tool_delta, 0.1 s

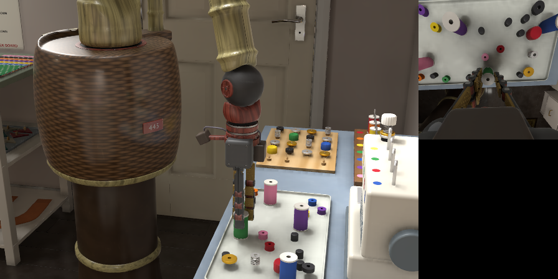R 64 552 1070, 0 100 0, -23 0 -97, 30. Base. Camera 608, 0 34 94, 100 1 0

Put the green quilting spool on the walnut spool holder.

R500500500500500500496 B500500500
